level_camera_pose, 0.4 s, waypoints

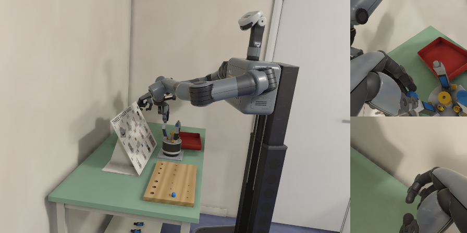R -164 510 1792, 1 100 0, -99 1 16, 7, tips 17 30 107, 25 63 109, 6 44 75, -13 40 67. L -17 466 1497, 13 99 4, -12 6 -99, 7, tips 16 -35 124, 25 -59 125, 6 -58 124, -14 -43 56. Base. Camera 679, 2 29 96, 100 -8 0
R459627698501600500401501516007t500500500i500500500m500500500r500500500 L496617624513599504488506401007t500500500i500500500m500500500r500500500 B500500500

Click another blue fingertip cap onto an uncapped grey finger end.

L496617624513599504488506401000i500501500m500499500
